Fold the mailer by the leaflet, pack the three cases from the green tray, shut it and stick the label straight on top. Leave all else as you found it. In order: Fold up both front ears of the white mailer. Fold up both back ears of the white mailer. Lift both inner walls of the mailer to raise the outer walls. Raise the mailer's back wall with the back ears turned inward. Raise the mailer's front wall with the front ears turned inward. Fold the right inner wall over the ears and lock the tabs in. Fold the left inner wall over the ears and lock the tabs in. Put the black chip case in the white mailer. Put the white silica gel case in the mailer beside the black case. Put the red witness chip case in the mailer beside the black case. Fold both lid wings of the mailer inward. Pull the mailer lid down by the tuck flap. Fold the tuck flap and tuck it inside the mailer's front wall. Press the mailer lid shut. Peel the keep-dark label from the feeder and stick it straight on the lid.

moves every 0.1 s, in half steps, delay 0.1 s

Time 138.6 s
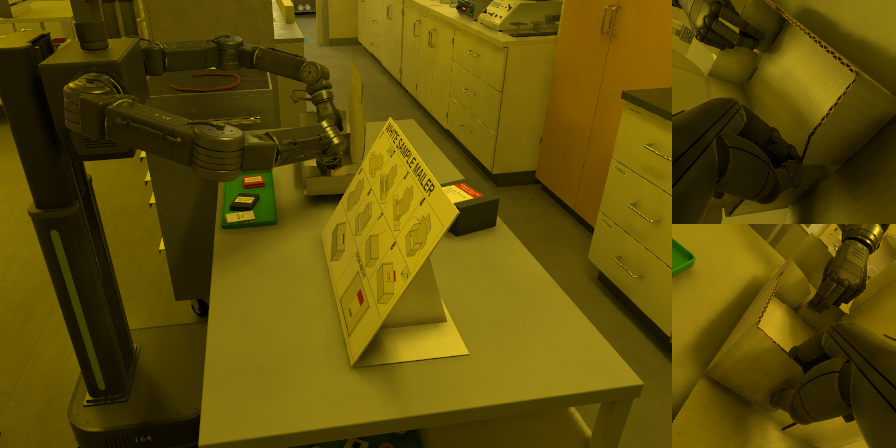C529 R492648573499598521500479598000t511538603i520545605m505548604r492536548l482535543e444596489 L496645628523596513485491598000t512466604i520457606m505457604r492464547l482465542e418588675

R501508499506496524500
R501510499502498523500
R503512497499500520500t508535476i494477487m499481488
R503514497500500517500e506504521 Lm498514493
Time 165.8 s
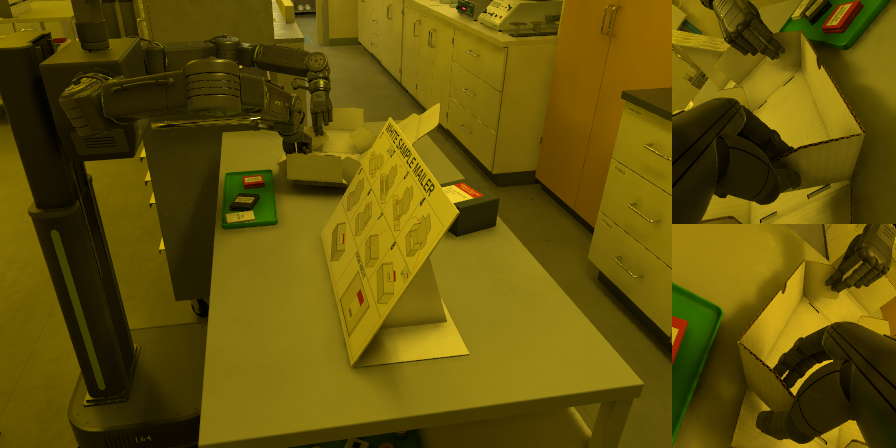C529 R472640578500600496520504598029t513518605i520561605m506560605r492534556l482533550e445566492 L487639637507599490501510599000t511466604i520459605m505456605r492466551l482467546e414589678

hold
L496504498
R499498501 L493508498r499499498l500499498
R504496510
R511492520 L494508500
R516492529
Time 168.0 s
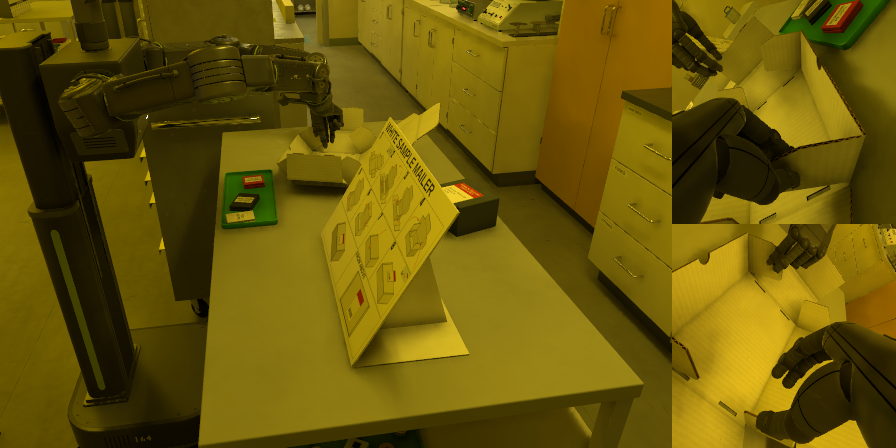C529 R496624577515598488524508597030t513518605i520561605m506560605r492534556l482533550e446562499 L486640637508599489501511599000t511466604i520459605m505456605r491464547l482465542e414589679

hold
hold
R500500500
hold
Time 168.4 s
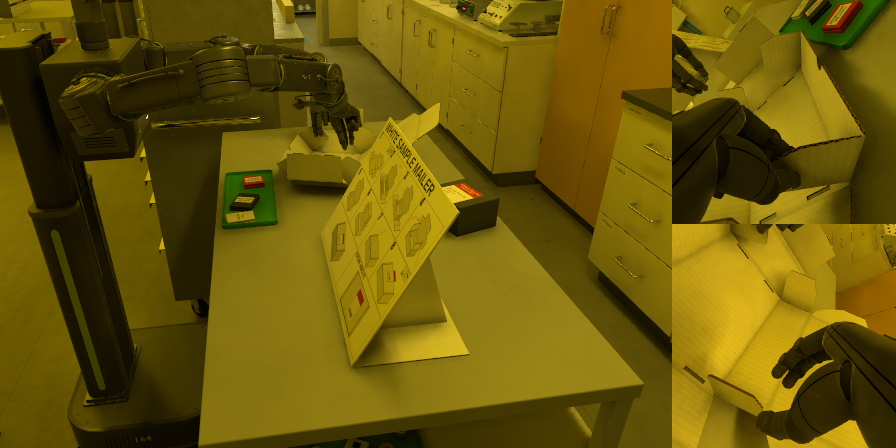C529 R506624575522596484526510596030t513518605i520561605m506560605r492534556l482533550e447563502 L486640637508599489501511599000t511466604i520459605m505456605r492464547l482465542e414589679

R499504501t500502500i500497500m500498500
R497524503t500507498m500497499r500500499
R496546504500502500500t500502500m500498500r500499500
R494564505500504500500r500499500
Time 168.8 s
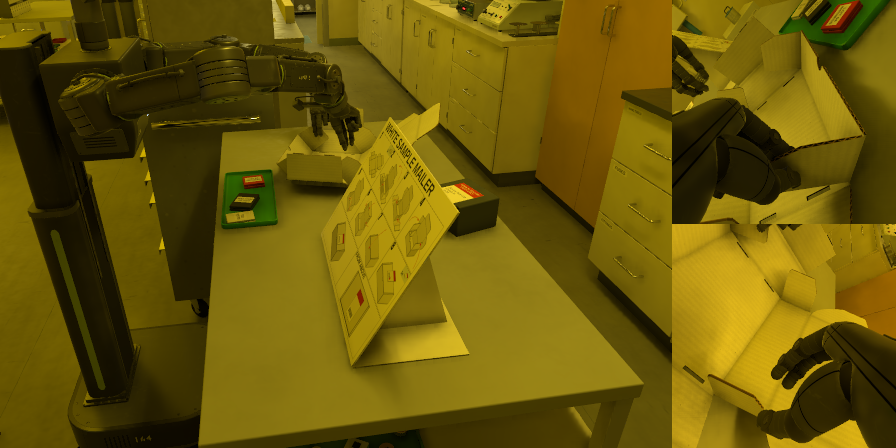C529 R506626575523596484526510596026t513520605i520559605m506559605r492534555l482533550e448563502 L486639637508599489501511599000t511466604i520459605m505456605r492464547l482465542e414589679

R496564507r500500501
R496546504r500501500
hold
hold
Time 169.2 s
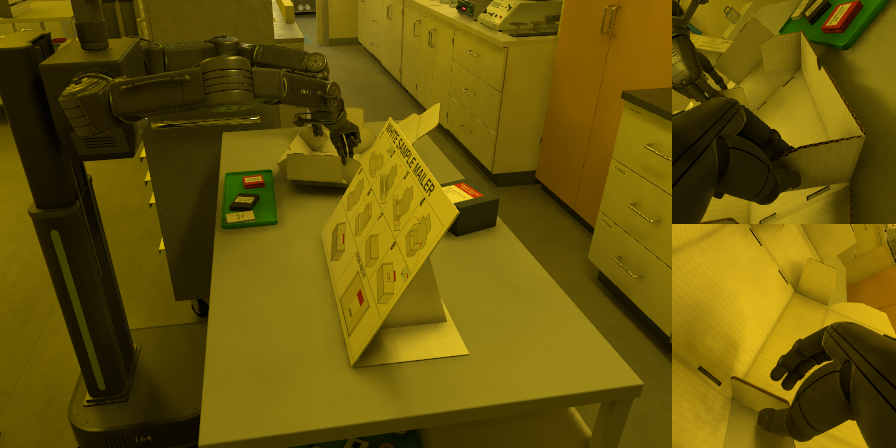C529 R506636576522596483528510595025t513521605i520558605m506558605r492534556l482533550e449568504 L486640637508599489501511599000t511466604i520459605m505456605r492464547l482465542e414589679

hold
Lt512461472i492523486
Rt500504500i500497500m500497500
Rt500506500i500495500m500495500
Rt500506500i500494500m500495500
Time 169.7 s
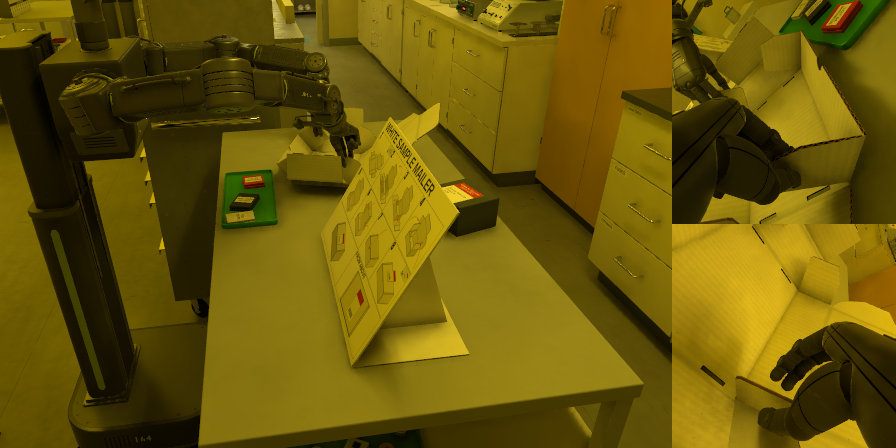C529 R506637576522596483528510595022t513522605i520556606m506556605r492534555l482533550e449568504 L486639637508599489501511599000t512466604i520459605m505456605r492464547l482465542e414589679

Rt500506500i500494500m500495500
Rt500506500i500494500m500494500
Rt500506500i500494500m500494500
Rt500506500i500494500m500494500
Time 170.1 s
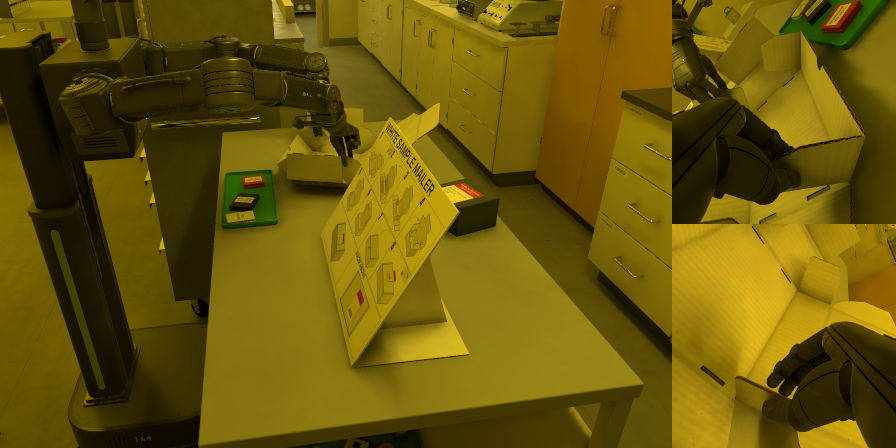C529 R506637576522596483528510595007t513529605i520549606m506550606r492534555l482533550e449568504 L486639637508599489501511599000t512466604i520459605m505456605r492464547l482465542e414589679

Rt500506500i500494500m500494500
Rt500503499i500497499m500499499
Rt502518492i498492496m499492495r500500499l500500499
Rt505533480i496485491m498485490r500500497l500500498
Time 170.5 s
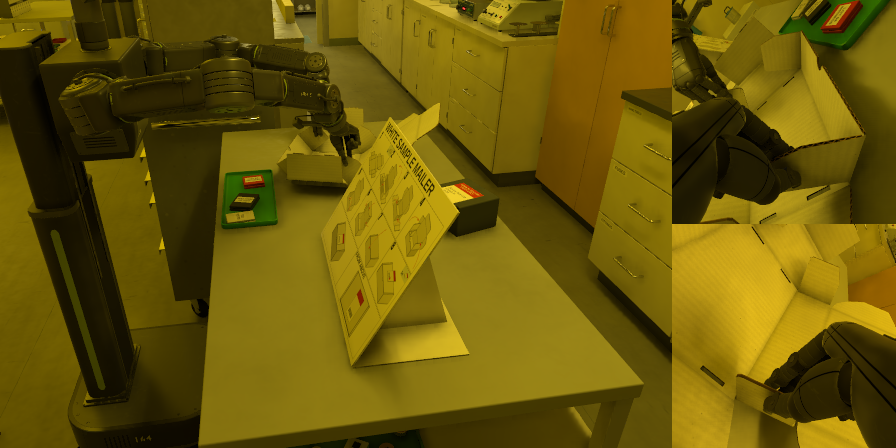C529 R505637576522596483528510595000t513532605i520544606m506546606r492534555l482533550e449568504 L486639637508599489501511599000t512466604i520459605m505456605r492464547l482465542e414589679

Rt507541471i494480487m498481487l501500498
Rt507538473l501501498
Rt507538473i496479488m498480487r500500498l501501498
Rr500500498
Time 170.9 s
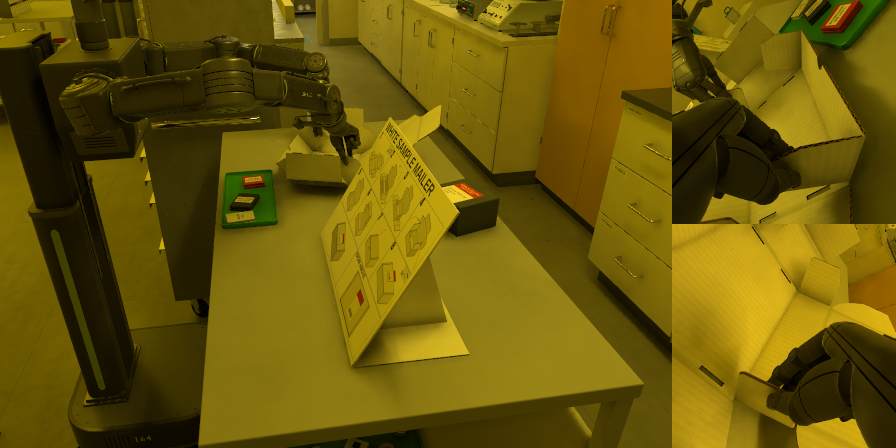C529 R505637576522596483528510596000t512535604i520544605m505545604r492534552l482534547e449568504 L486639637508599489501511599000t512466604i520459605m505456605r492464547l482465542e414589679

R503498497499494499500r500500498l500500498 L490504495
R509498495499486499500 L485500490499500501500
R512498492500478500500r500500498l500500498 L474498481496496501500
R512500492500474500500 L463498472494490500500
R512500492500472500500 L454498466494486500500
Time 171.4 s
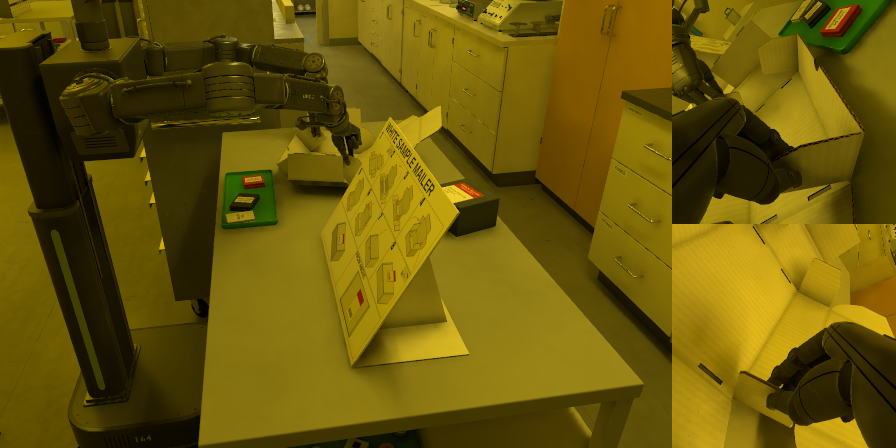C529 R507637576524596485521510597000t513535604i520544605m505545604r492534550l482534545e449571503 L484639636507599489500511599000t512466604i520458605m505456605r492464547l482465542e412589680

R510500493500472500500m498481488r500501498l500501499 L450500465494484500500e464498531
R510498493500474500500 L450500462492482500500e462496530
R509498495500474500500 L452500463492482500500e467494526
R504502496500482500500 L464504471
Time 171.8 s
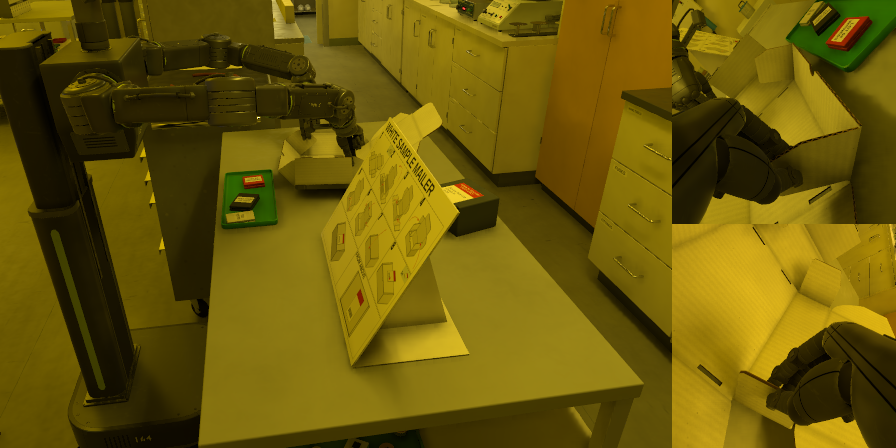C529 R509637575525596489505510599000t513535604i520544605m505545604r492535548l482535544e450576503 L477639630509599486491515598000t513466604i520458606m505456605r492464547l482465542e405588686

R499506496 L479512484
R489510497r499501499l500500499
R479510495e499494493 L497512497499500501500
R470514495
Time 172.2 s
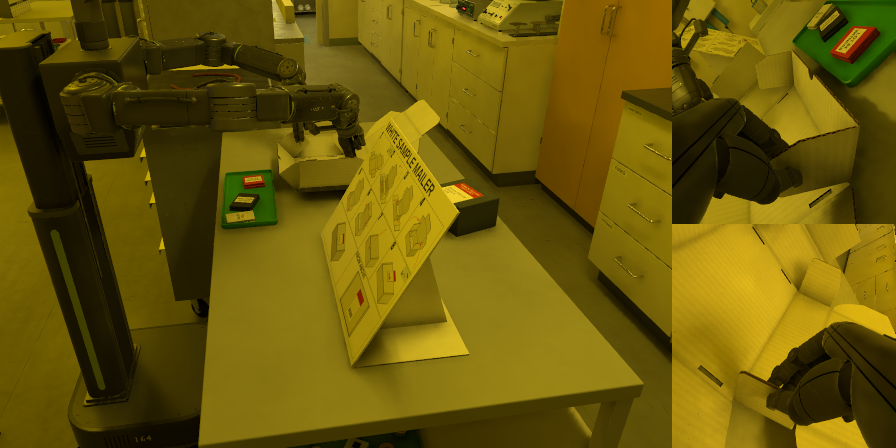C529 R509637574526596491497510599000t512535604i520544605m505545604r491535547l482535543e450577503 L473639626511598484485517597000t513466604i520458606m505457604r492464547l482465542e402588688

R466516493499500501500
R465520492
R465522492
R465526492498500504500 L496512498
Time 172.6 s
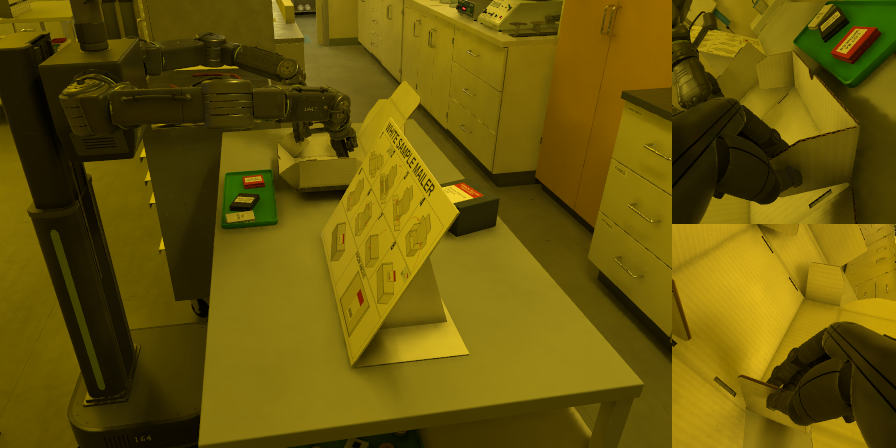C529 R505638574527596491496510599000t512535604i520544605m505544604r491536547l482535543e449576500 L473639626510598484485518597000t513466604i520458606m505457604r492464547l482465542e402588688

R466528493
R469530493
R472530494
R479524495
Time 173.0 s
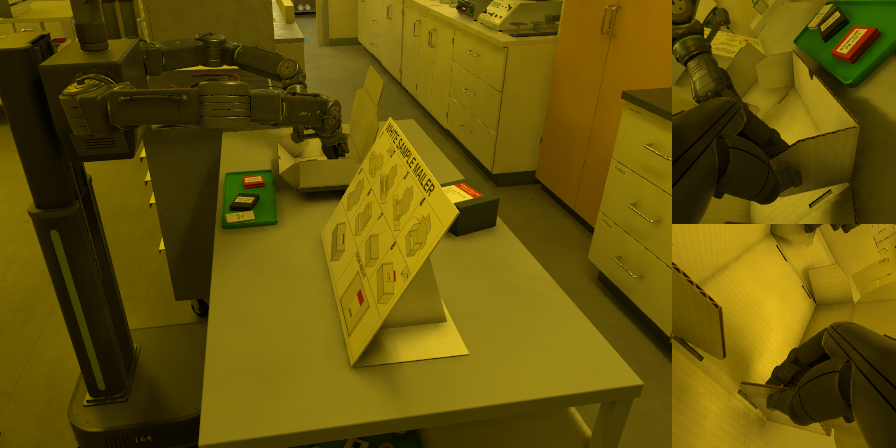C529 R499642573527596491496510599000t512535604i520544605m505544604r491536547l482535543e448576497 L473640626510598484485518597000t513466604i520458606m505457604r492464547l482465542e402588688

hold
Rt508539472m498482489
hold
Li491525485m498518488
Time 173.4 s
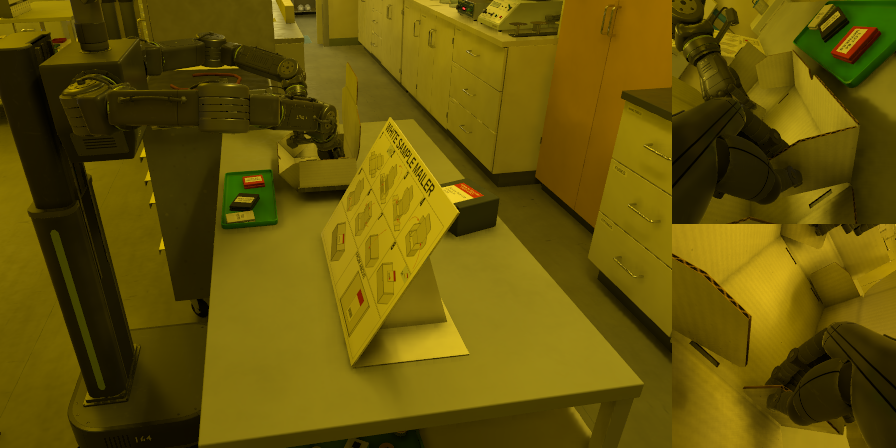C529 R497644573526596491496510599000t512535604i520544605m505544604r491536547l482535543e448577496 L473640626510598484485518597000t513466604i520458606m505457604r492464547l482465542e402588688

hold
L503516500500504506500
Rm498483490 L511520503497508511500
R497504497 L517526503494512517500
L520530503492512521500
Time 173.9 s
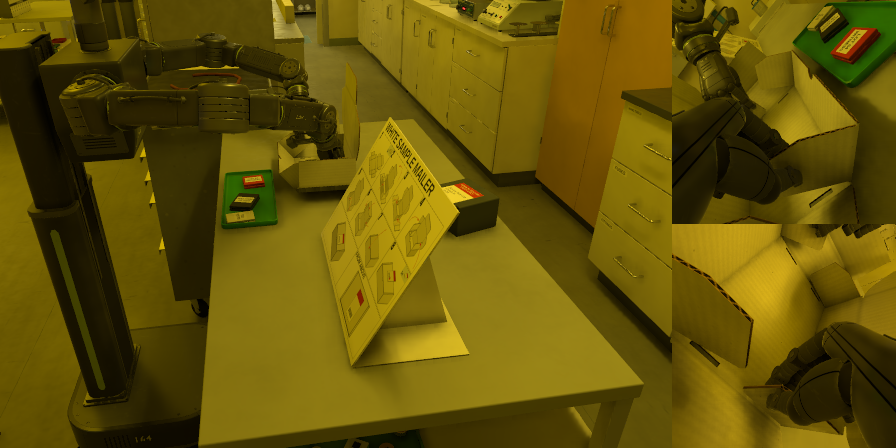C529 R497644573526596491496510599000t512535604i520544605m505544604r491536547l482535543e448577496 L474640626508598483487518597000t513466604i521458606m505457604r492464547l482465542e404589687

L521532502491512522500t506462473i491523486
L520534503494512522500
L518534502494512520500
L514532500494512520500
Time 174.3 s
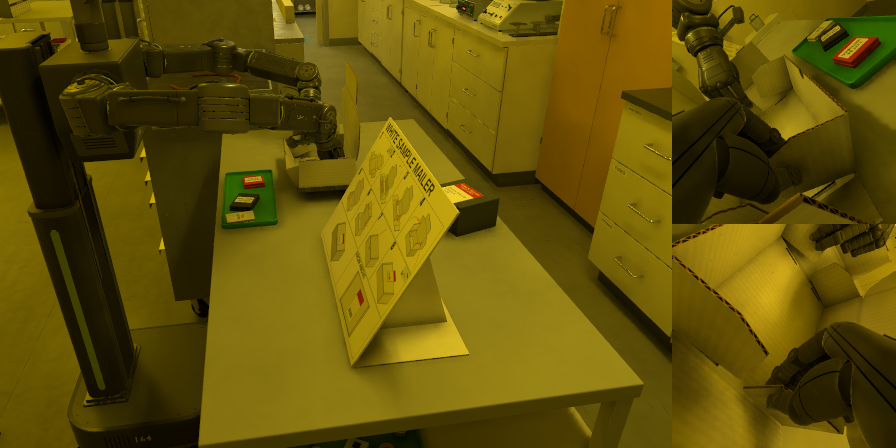C529 R497644572526596491496510599000t512535604i520544605m505545604r491536547l482535543e448577496 L478642627494597478491522597000t513465603i521456606m505456605r492464547l482465542e411592680

L511526500494508514500
L508524500498506510500
L506522500
L506520500
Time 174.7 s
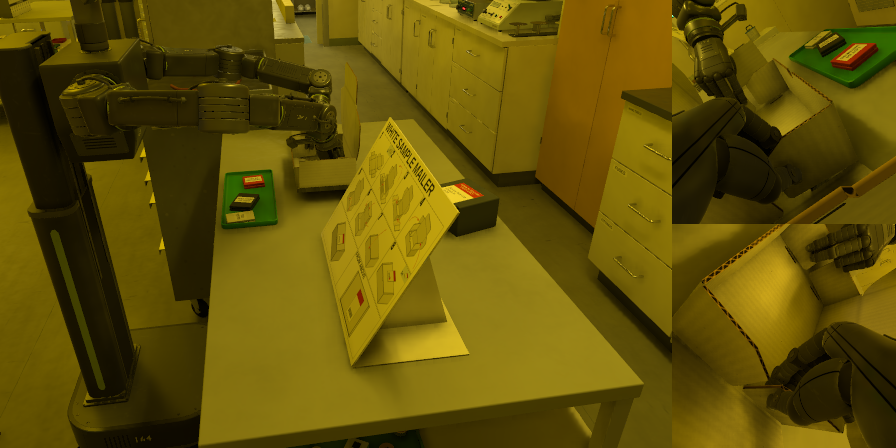C529 R497644572526596491496510599000t512535604i520544605m505545604r491536547l482535543e448576496 L480646627483595475493524597000t514464603i522455606m506456605r492464547l482465542e418596673

Lt505464475i490526486m498519486
hold
hold
hold
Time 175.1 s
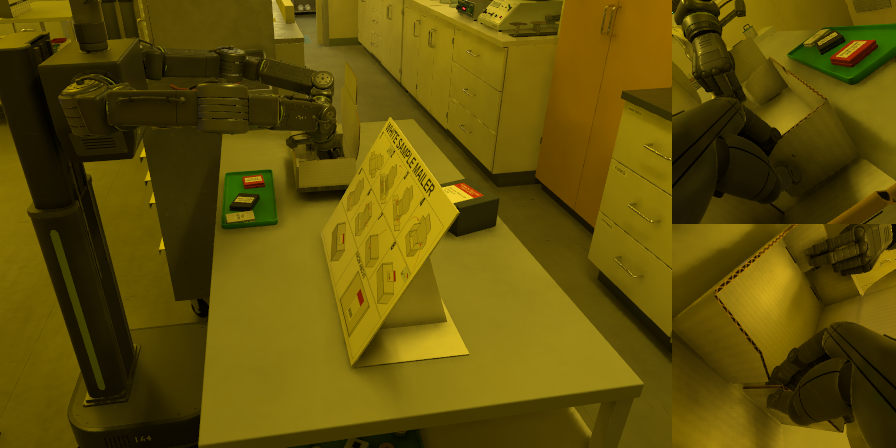C529 R496644572526596491496510599000t512535604i520544605m505545604r491536547l482535543e448577496 L481647627482595476494523597000t514465603i522455606m505456605r492464547l482464542e419596671

L500514503498500507500e512502483
L501514501497500511500e518502475
L501514501497500511500
hold
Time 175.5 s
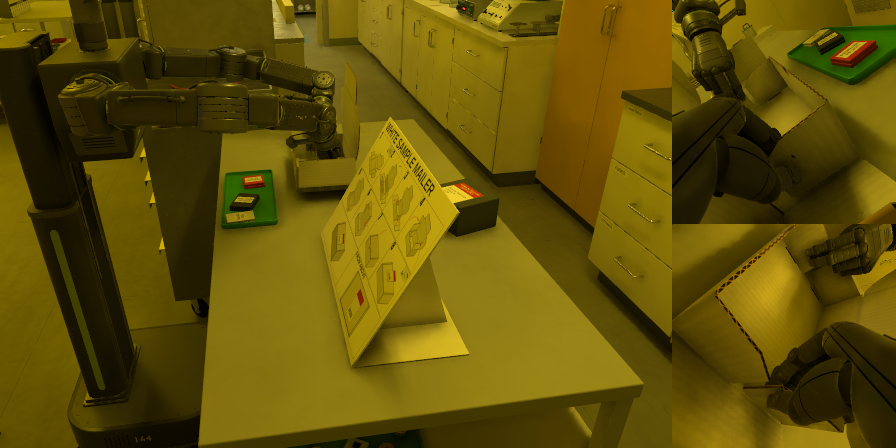C529 R496644572526596491496510599000t512535604i520544605m505545604r491536547l482535543e448576496 L481647627480595476493523597000t514465603i522456606m505456605r492463547l482464541e420595670

hold
hold
Rt506533480i495483491m498486493
R500502500t502514494i498493497m499494497
Rt500499500i500501500m499500500
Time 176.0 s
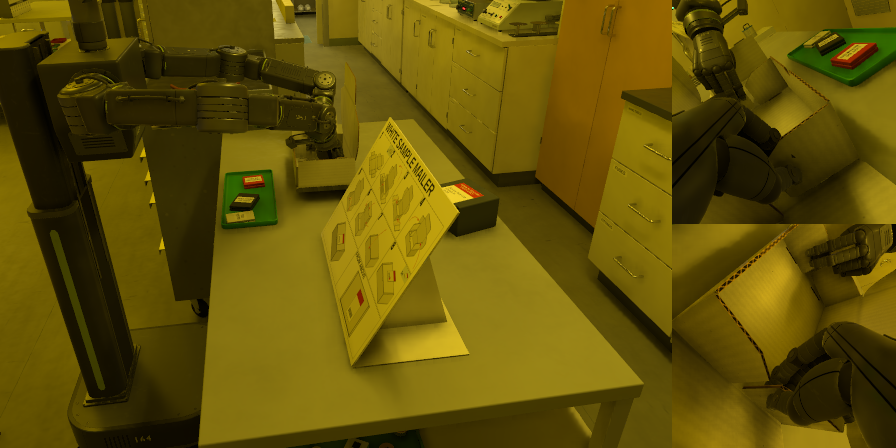C529 R496644572526596491496510599000t512535604i520544605m506545604r491536547l482535543e448577496 L481647627479595476493523597000t514465603i522456606m505456605r492463547l483464541e421595669

R500500500t500499500m500501500
Rt500499500i500502500m500502500
R501498501t500499499i500503500m500503500
R501490501t500495499i500506500m500506500r500500501l500500501
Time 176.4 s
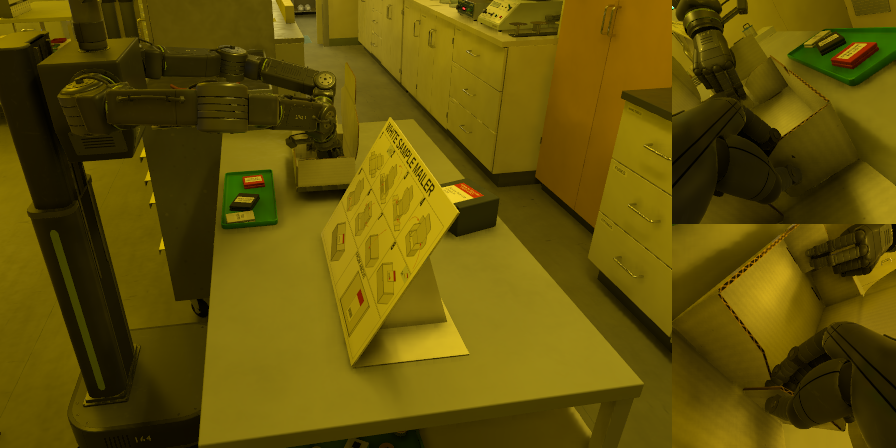C529 R496644572526596491496511599002t512532605i520545605m506547604r491536547l482535543e448576496 L481647627479595476493523597000t514465603i522456606m505456605r492463547l483464541e421595669

R500484503t501489500i500511500m500512501r500500503l500499503
R499484501i500510500m500510501r500499503l501498503
Rm500505501r500499505l500499503
Rl500500502
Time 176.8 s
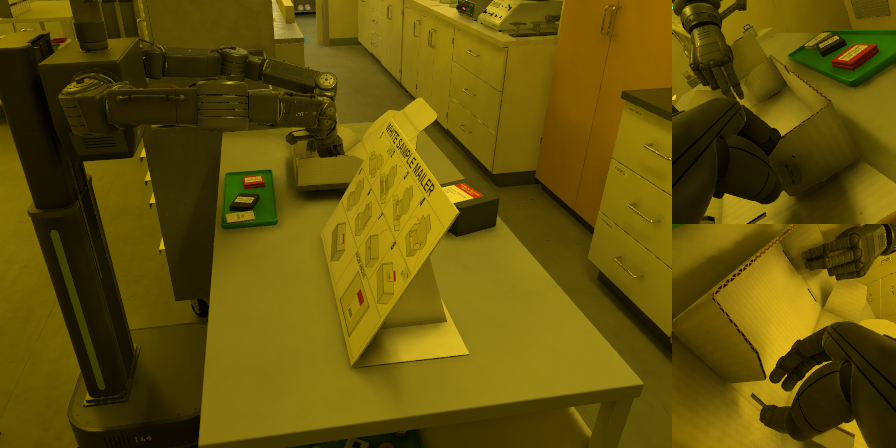C529 R496642572525596491496511599022t513522604i520556605m505558605r491535550l482533545e448575496 L481647627478594475493523597000t514465603i522456606m505456605r492463547l482465542e421595669

Rr500500503l500500501
Rl501500501
Rr500500502l501500501
Rm500501500
Rl500500501
R501502501l500500501
Rr500499501l500500501
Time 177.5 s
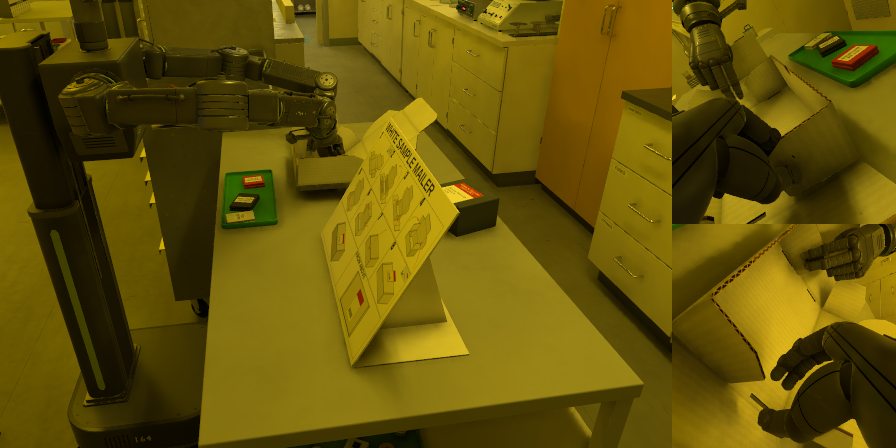C529 R496642572525596491496511599025t513521604i520557605m506558605r491534555l482533548e448575496 L481647627477594475492524597000t514465603i522456606m505456605r492463547l482465542e421595669

Rl500500501
R500500500
hold
Rl501500501
R489500500501500501500
R470502501501502504500
R456506500503502506500e493492484
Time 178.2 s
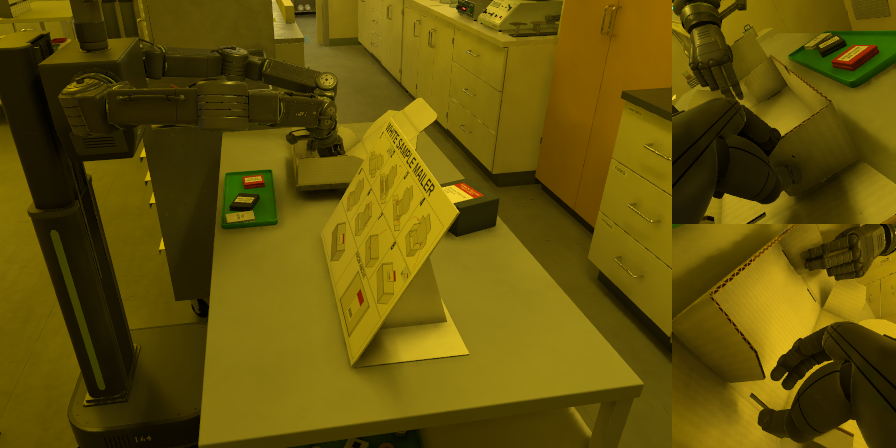C529 R496642572525596491496510599025t513520604i520557605m506558605r491534556l482533550e448575496 L481647627477594475492524597000t514465603i522456606m505456605r492463547l482465542e421595669

R452510499503504506500e492488483
R456516497e495492489
R463518499
R473516498500500503500
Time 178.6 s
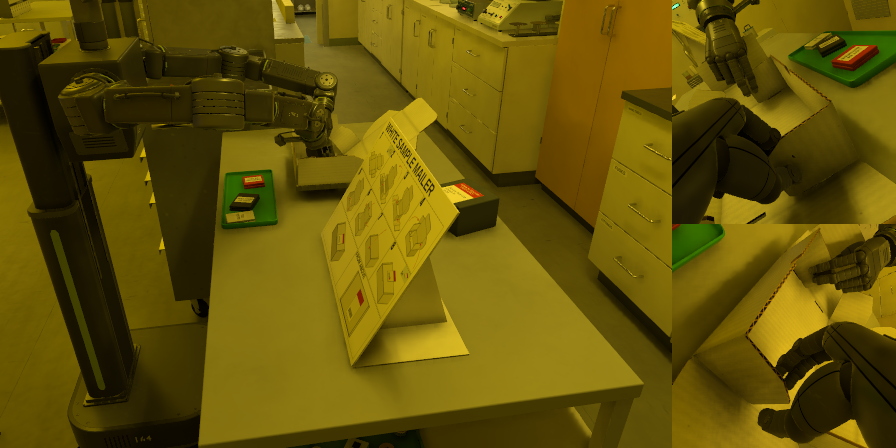C529 R488644572522597492498509600025t513520604i520557605m506558605r491533556l482533550e446573493 L481647627477594475492524597000t514465603i522456606m505456605r492463547l482465542e421595668

hold
R494506500
hold
hold
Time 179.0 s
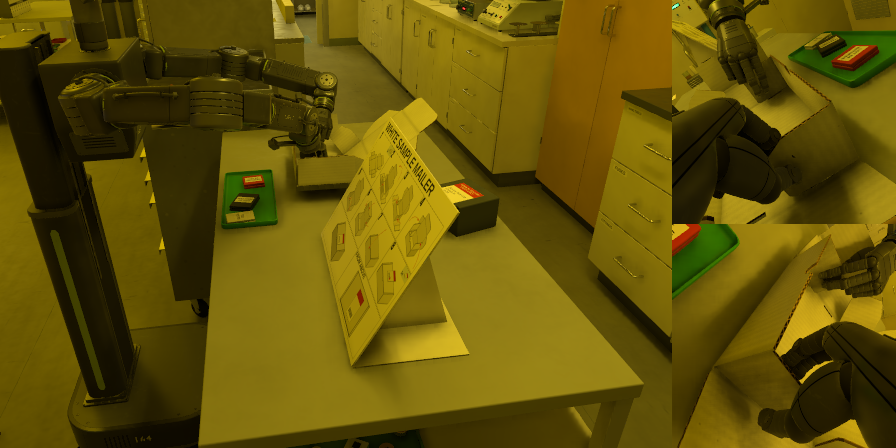C529 R485646572521597492498509600025t513520604i520557605m506558605r491533556l482533550e446573492 L481647627477594475492524597000t514465603i522456606m505456605r492463547l482465542e421595668

R499500501
Rt500505500i500496500m500495500
hold
Rm500495500
Rt500504500i500496500m500495500
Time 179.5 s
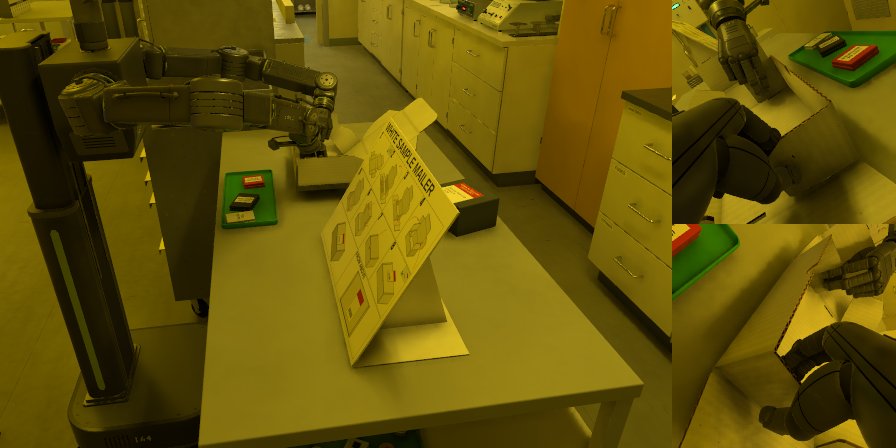C529 R485646572521597492498509600019t513524604i520555605m506555605r491533556l482533550e446573492 L481647627477594475492524597000t514465603i522456606m505456605r492463547l482465542e421595669

Rt500504500i500496500m500495500
Rt500504500i500496500m500495500
Rt500504500i500496500m500495500
Rt500504500i500496500m500495500
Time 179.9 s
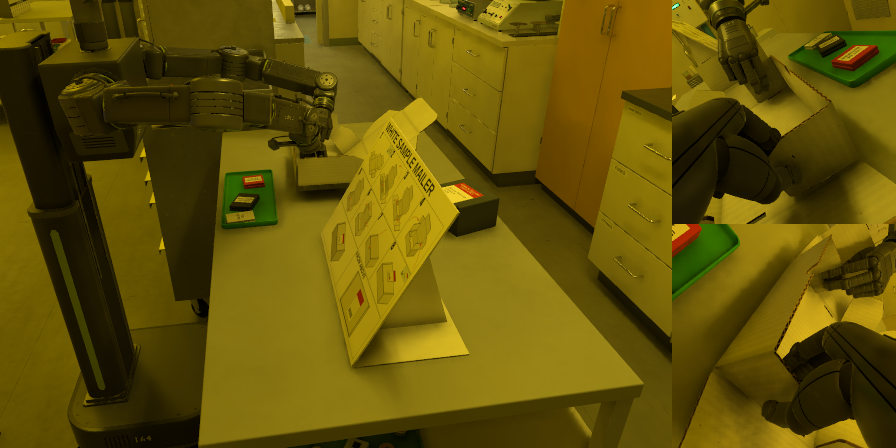C529 R485646572521597492498509600008t513529604i520550605m506549605r491533556l482533550e446573492 L481647627477594475492524597000t514465603i522456606m505456605r492463547l482465542e421595669

Rt500504500i500496500m500495500
Ri500496500m500495500
Rt500499500i500495501m500499500
Rt500502499i500498500m499498499
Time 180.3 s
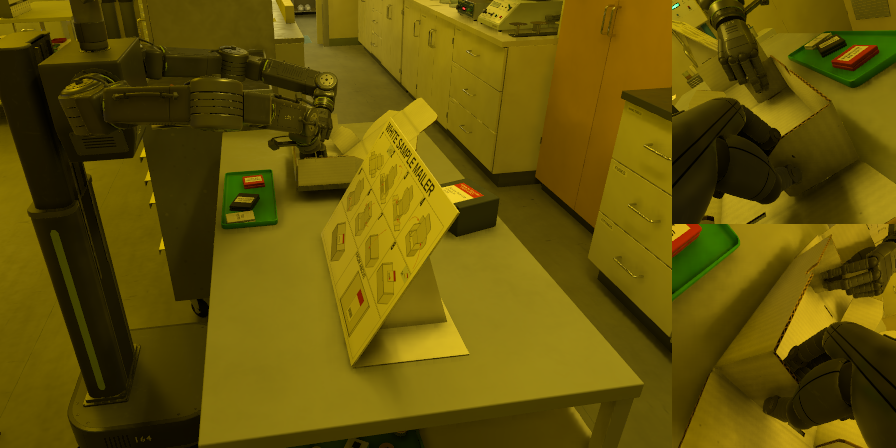C529 R485646572521597492498509600002t513531605i520546605m506544606r491533556l482533550e446573492 L481647627477594475492524597000t514465603i522456606m505456605r492463547l482465542e421595668

Rt502519493i498494497m499491495r500500499l500500499
Rt504534482i496487492m498483489r500500497l500500498
Rt507541472i495482489m497479485
Rl501500498
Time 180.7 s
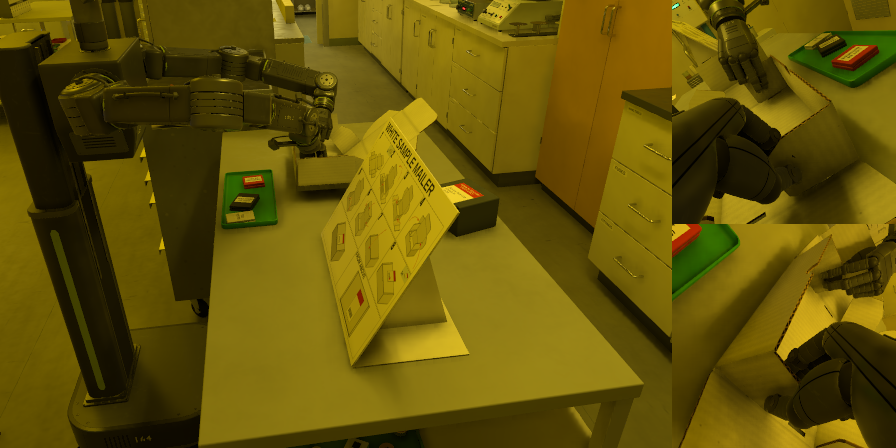C529 R485646572521597492498509600000t513533604i520543604m506543605r491533555l482533549e446573492 L481647627477594475492524597000t514465603i522456606m505456605r492463547l482465542e421595668

Rt507539473r500500498l501500498
Rr500500498
Rr500500498l500500498
hold
Rr500500498l500500498
hold
R499502501 L497510500t502479490i495513494m499510494
R499508501m497479485r500501498l500501499 L497508500t500501500i500501500m500501500
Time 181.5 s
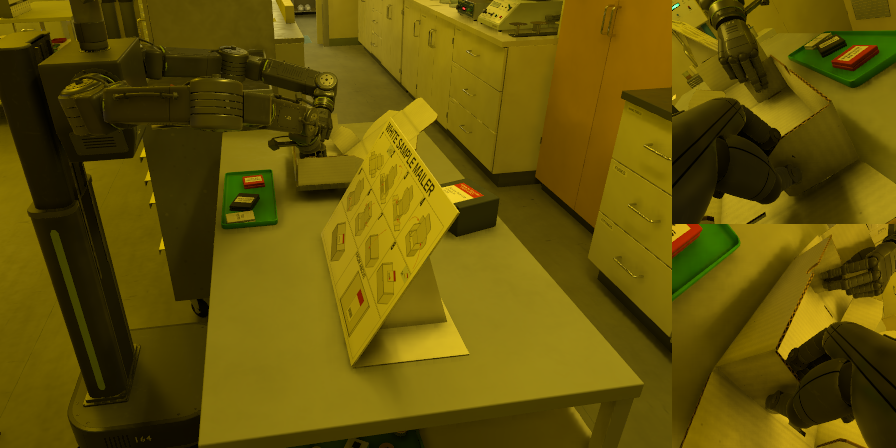C529 R485646572521597492498509600000t513534604i519543604m506543605r492533550l482534545e446574492 L481647627477594475492524597000t514465603i522456606m505456605r492463547l482465542e421595668

R499510501 L497504500i500499500m500499500
L497502500t500502500i501499500m501499500
R499504501 L497488500503498494500t500501500i500498500m501498500
L494472500508496485500t500502500i500498500m501498500
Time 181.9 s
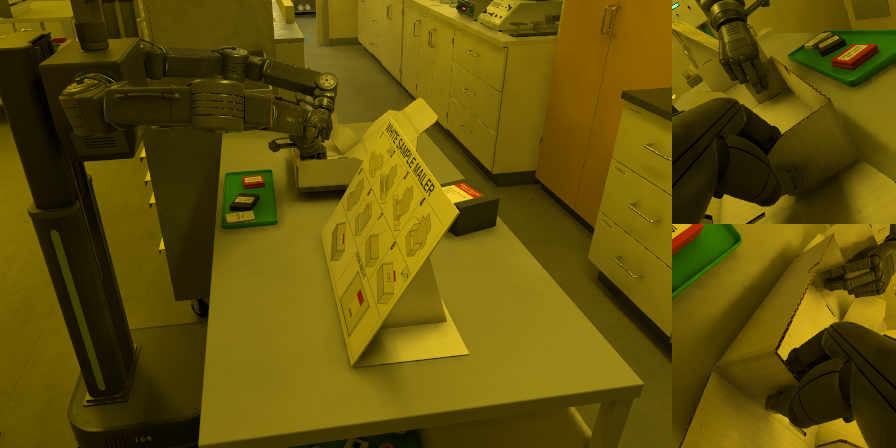C529 R485647572521597492498509600000t513533604i519542604m505543605r492534548l482534544e446574492 L481647627477594475492524597001t514467604i522454607m504454606r492463547l482465542e421596669

Ri496484491r500501499l500501499 L493456498515494475500t500509500i499490499m501492499r500501503l500501503
L493446498518494469500t499516500i500487499m500487500e466452549
L496440498518494467500t499512501i499489499m500489500r500502505l500502505e465448544
L499436501515494464500t499506501r500500503l500501502e466448540
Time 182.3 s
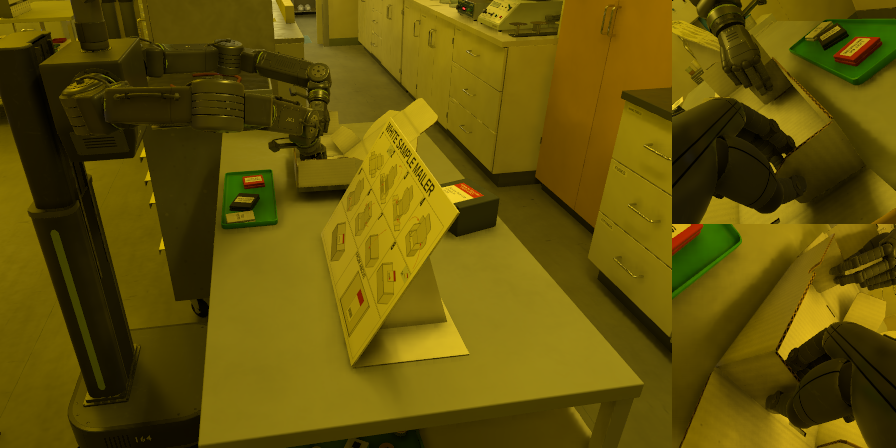C529 R485647572521597492498509600000t513533604i519542604m505543605r492535547l482535543e446574492 L481641627490598482492517598016t514475604i521446606m505447605r492464549l482466544e416590676

Rr500501500 L501436504514494462500i499498500r500501505
L508438506514496462500r500501503l500500501
L524448511511498462500r500501503
L543462517507500461500
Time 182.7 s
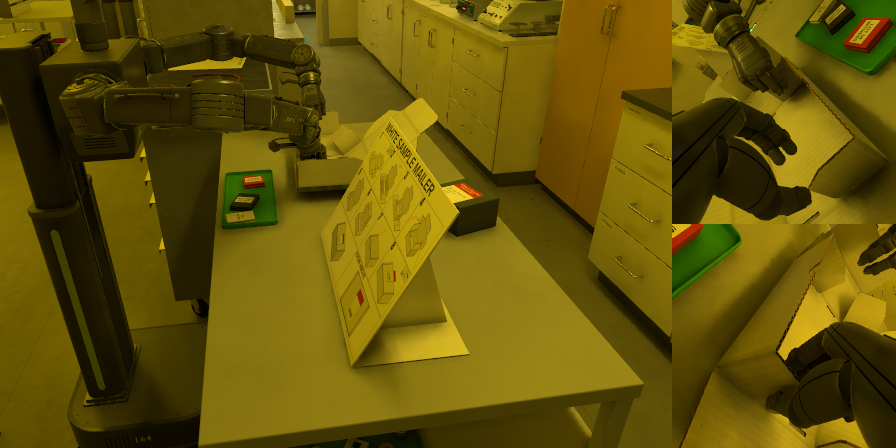C529 R485647572521597492498509600000t512533604i519542604m505543605r492535547l482535543e446574492 L482630628513599492491509599029t513481605i520440605m505441605r492466554l481467547e410581683

L562474524505502459500l501500501
L571482526504504458500l501500501
L559488522504504466500l500500501
L535494514502502479500l500500501
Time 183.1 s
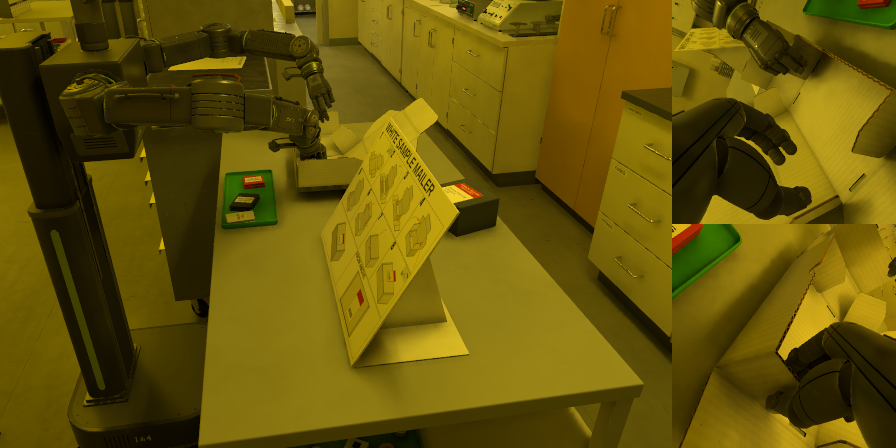C529 R485647572521597492498509600000t512533604i519542604m505543605r492536547l482535543e446574492 L493625632536593496494507600028t513481605i520440605m505440605r492466555l482467548e409581683

Ll500500501
R499502499
L499500499
Ll500500501
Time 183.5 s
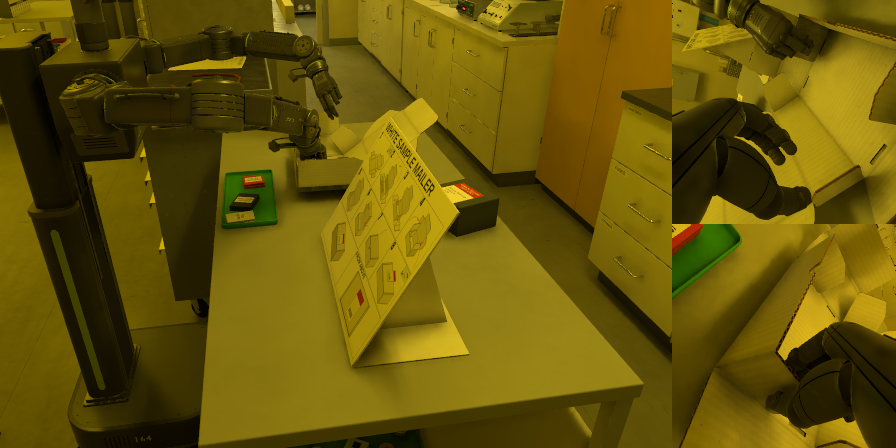C529 R485647572521597492498509600000t513534604i519542604m505543605r492536547l482535543e446574492 L498624634545589496496506600028t513481605i520440605m505440605r492466555l482467549e410582683

hold
hold
Rt506539473i496485492 L497500497
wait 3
R499506499 L500518500500502500500t500499500i500501500m500501500
R499510499 L500538500e506512495
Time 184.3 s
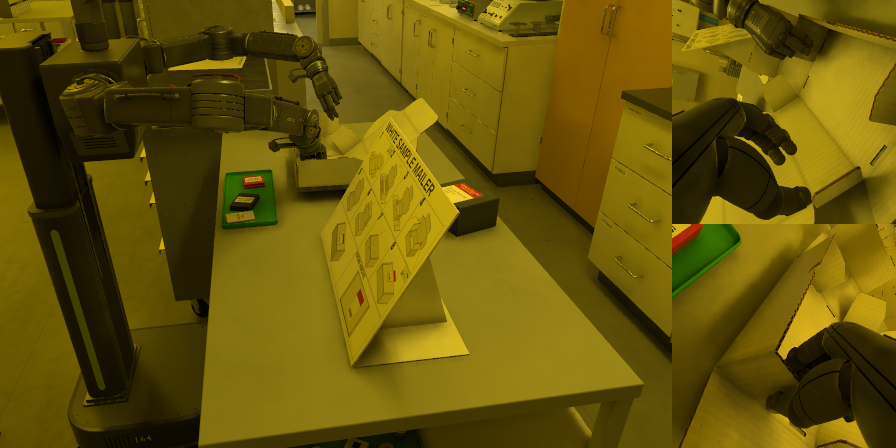C529 R485647572521597492498509600000t512534604i520543604m505543605r492536547l482535543e446574492 L498624633544589496496506600028t513481605i520440605m505440605r492466555l482467550e410582683

L501554499
R499510499 L501556499
L501558499
L501554501
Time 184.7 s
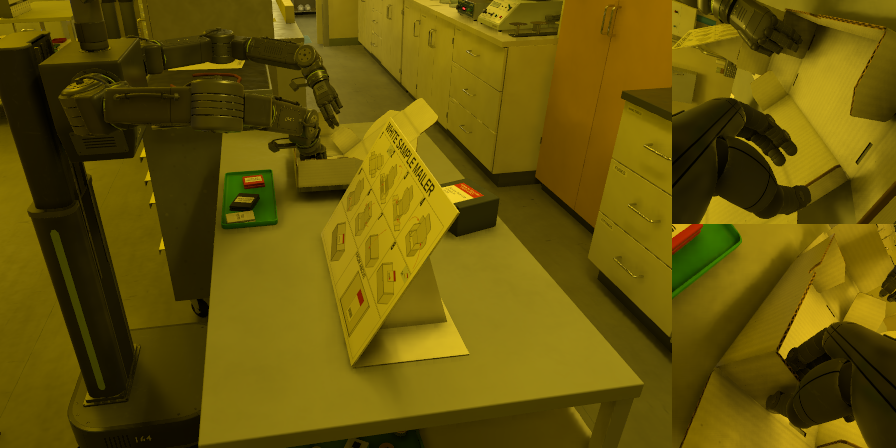C529 R485647572521597492498508600000t512534604i520542604m505543605r492536547l482535543e446574492 L498632633544590496497506600027t513480605i520441605m505441605r492466555l482467550e411585682

L500538500
hold
hold
hold
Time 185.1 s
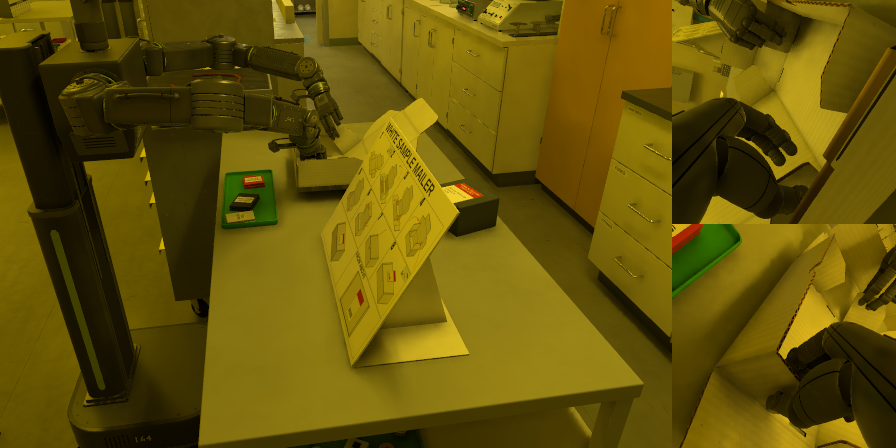C529 R485647572521597492498508600000t512533604i520542604m505543605r492536547l482535543e446574492 L498639633544590496497506600027t513480605i520441605m505441605r492466555l482467550e411589681

hold
hold
L501498501
hold
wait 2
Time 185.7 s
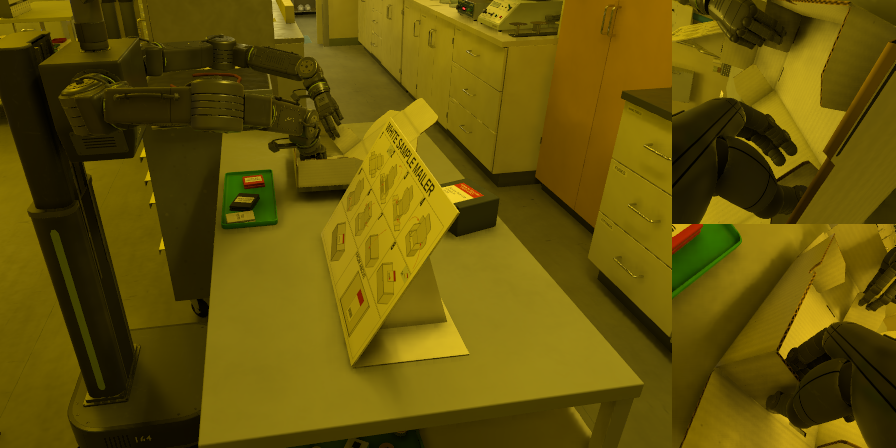C529 R485647572521597492498508600000t512533604i520542604m505543605r492536547l482535543e446574492 L498639634544590496497506600027t513480605i520441605m505441605r492466555l482467550e411589681

Lt500496500i500503500m500503500
Rt507539472i496486493 Lt500494500i500506500m500505500
Lm500505500
Lt500495500i500506500m500505500
Lt500495500i500506500m500505500
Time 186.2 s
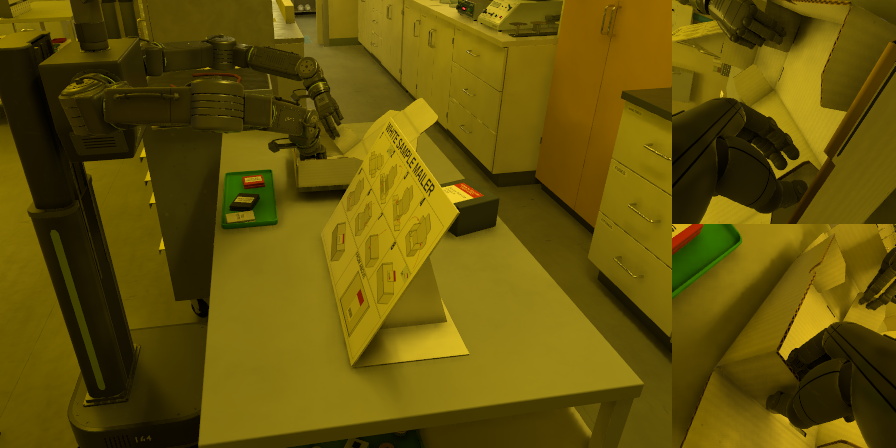C529 R485647572521597492498508600000t512534604i519543604m505543605r492536547l482535543e446574492 L498639633544590496497506600016t513475605i520446606m505446605r492466555l482467550e411589681

Lt500495500i500506500m500505500
Lt500495500i500506500m500505500
Lt500494500i500506500m500505500
Lt500494500i500506500m500505500
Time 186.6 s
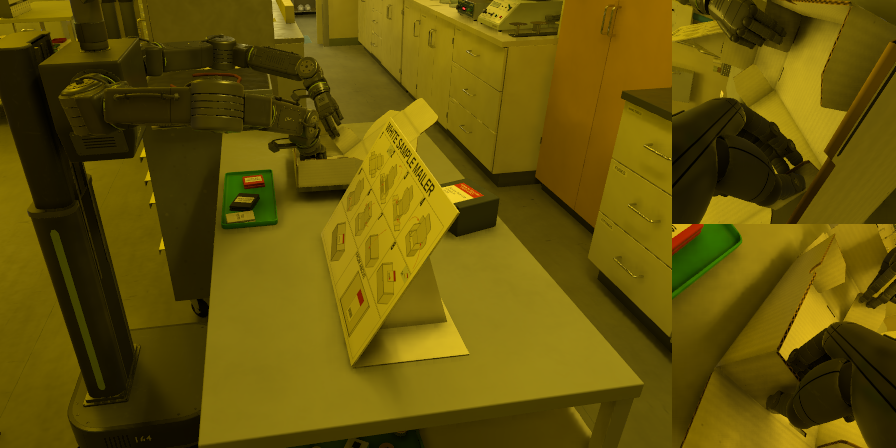C529 R485647572521597492498508600000t512534604i519543604m505543605r492536547l482535543e446574492 L498639634544590496497506600004t513470605i520453606m505452605r492466555l482467550e411589681

Lt500494500m500505500
Lt502483493i497509496m500507496r500500499l501500499
Lt504468481i495516491m499513490r500500497l501500498
Lt507459469i493521487m498518486
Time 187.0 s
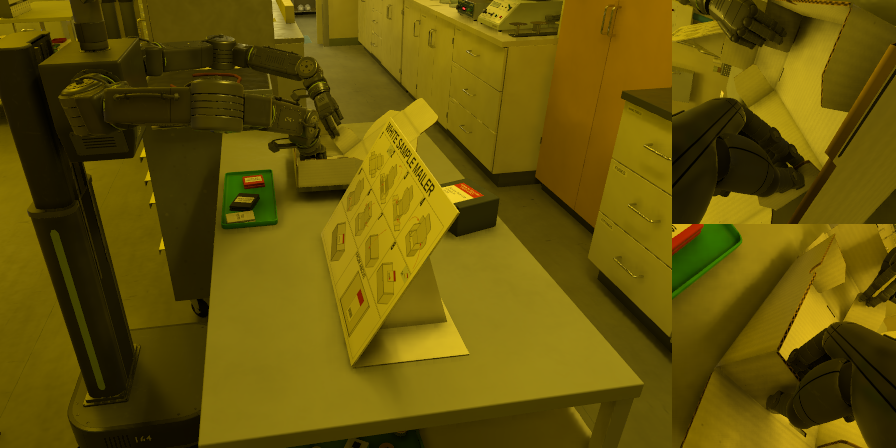C529 R485647572521597492498508600000t512534604i519543604m505543605r492536547l482535543e446574492 L498639634544590496497506600000t513467605i520456606m506456605r492466555l482467550e411589681

Lt507461471l500500498
Lt507461472i494523488m498519488r500500498l500500498
Lm498519488r500500498
Lr500500498l501500498
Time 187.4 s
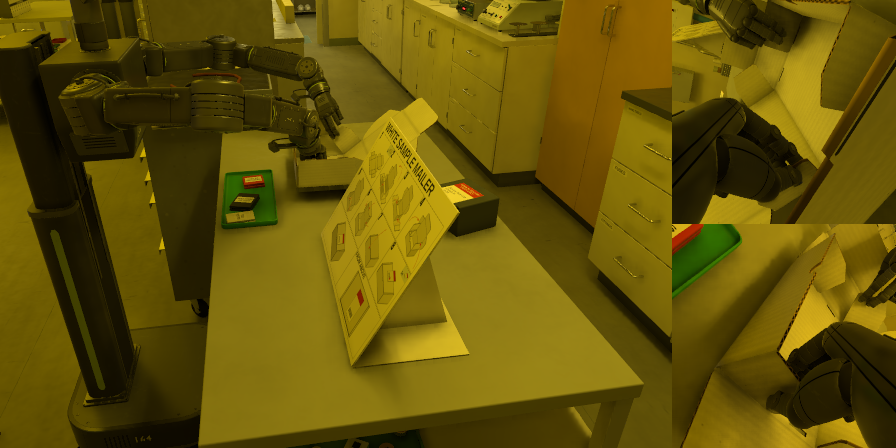C529 R485647572521597492498508600000t512534604i519543604m505543605r492536547l482535543e446574492 L498639633544590496497506600000t513465604i520456606m505456604r492466552l482467547e411589681

hold
Lr500500498l500500498
L496502496500500497500
L492508491
L485512484502500493500r500499498l500499499
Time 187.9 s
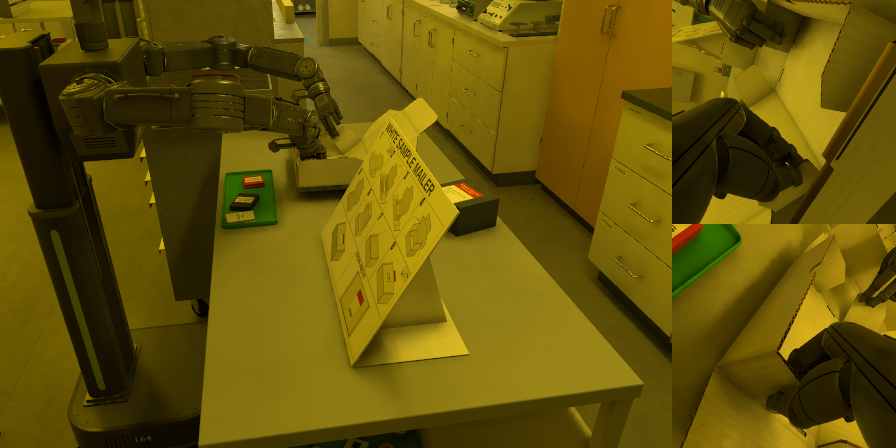C529 R485647572521597492498508600000t512534604i519543604m505543605r492536547l482535543e446574492 L498639633545589496497507600000t513466604i520456606m505456604r492466549l482467545e411589681

L479518481502500490500
L475522482500500489500
L474526484500502489500
L473528489502502490500m498518489r499499499l500499499
